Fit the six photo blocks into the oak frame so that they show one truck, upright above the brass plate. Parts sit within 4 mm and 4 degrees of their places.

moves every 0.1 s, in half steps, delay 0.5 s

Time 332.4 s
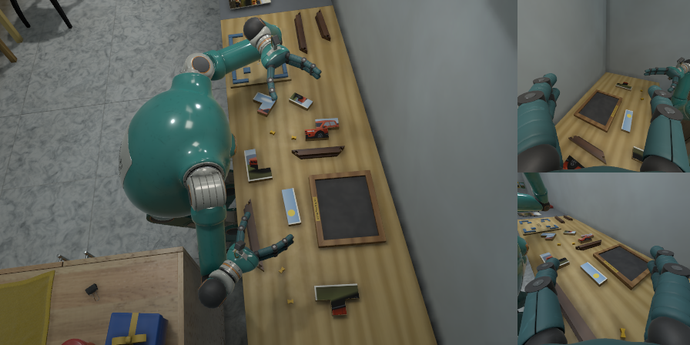C561 R489754343559518579581486443126t500425646i512574647m488574647e443813320 L512713439550514414413506451126t500575645i512426647m488426647e495762537

hold
R501488504e490490490
R501468512e474474473
R499442523e476454454
R499420531e495438440
R501410534
R501406534
R499406535
R498406535
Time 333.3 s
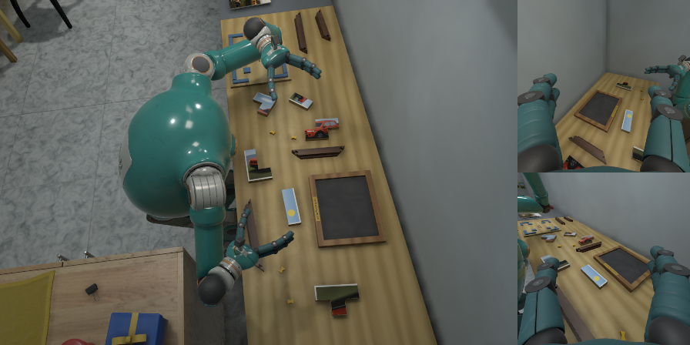C561 R490749345559519579581486443126t500425646i512574647m488574647e440811317 L512713439550514414413506451126t500575645i512426647m488426647e495762537

R499418531
R501438524
R501462514
hold
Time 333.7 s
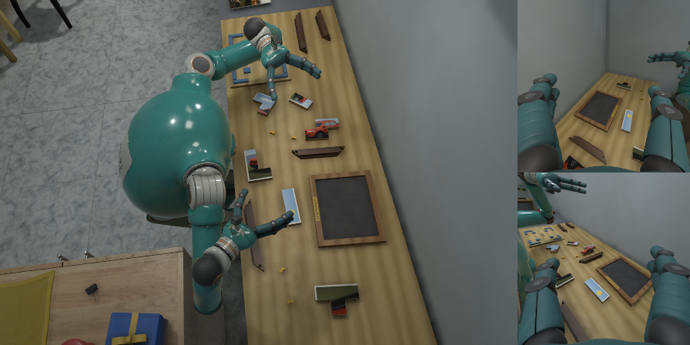C561 R489730352559519578581486443126t500425646i512574647m488574647e442794303 L512713439550514414413506451126t500575645i512426647m488426647e495762536

hold
R500500498
R500500500500498500500
R500498500 L500498500
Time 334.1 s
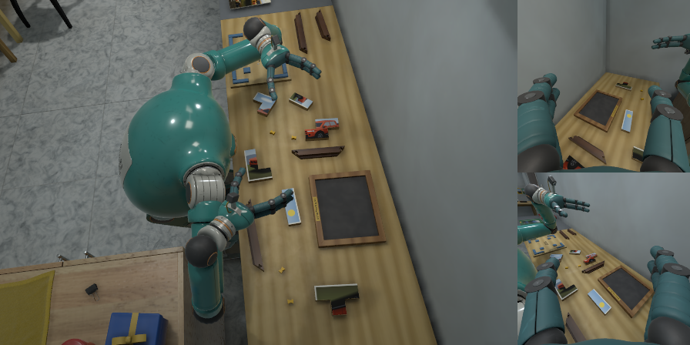C561 R489714358559519578581486443126t500425646i512574647m488574647e446776294 L512713439550514414413506451126t500575645i512426647m488426647e495762537

R498490498e515492501 L498488500e493482508
R496474499e534480505 L496472499500500498500e485460516
R496458501500500498500e544464505 L496456499e481444516
R498448500e544452505 L498446500e483436514
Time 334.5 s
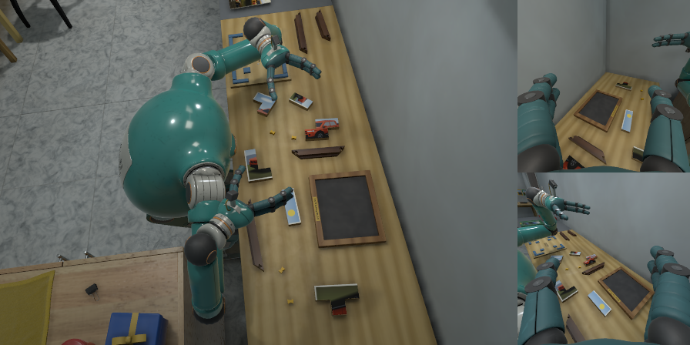C561 R489713358559518578581486443126t500425646i512574647m488574647e447774294 L512713439550514414413506451126t500575645i512426647m488426647e495762537

R498446498e536448504 L498444500500500500500e484438510
R498452498500500500500e526454505 L498450500e481444508
R500458500e520460506 L498458500e479452509
R500462500e518462506 L500462500e477456509
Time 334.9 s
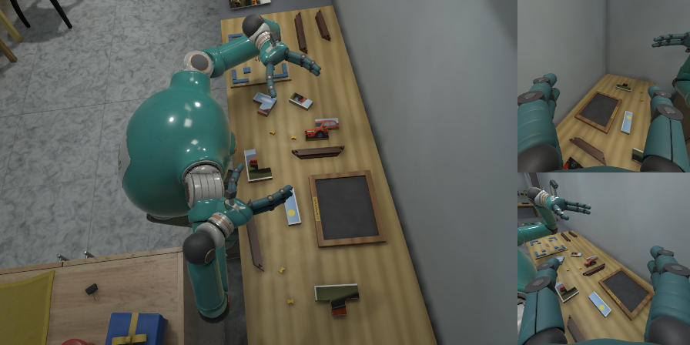C561 R489709358559518579581486443126t500425646i512574647m488574647e451771294 L511709439550514414413507451126t500575645i512426647m488426647e493757538

R500462500e518462508 L502462500e475456508
R502466502e519466512 L504468501e469460509
R506480501500502502500e518478517 L507482503e466472512
R508496500e518494515 L509502502500500502500e477492509
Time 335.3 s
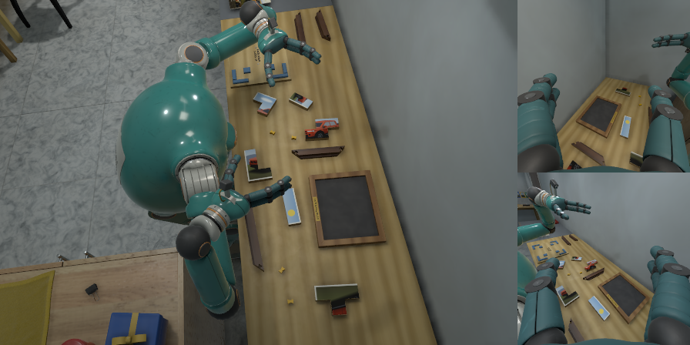C561 R488697358559518579581485443126t500425646i512574647m488574647e459760295 L511697439550514414413507451126t500575645i512426647m488426647e490744540

R506504501e512500508
hold
R498496498500500500500
hold
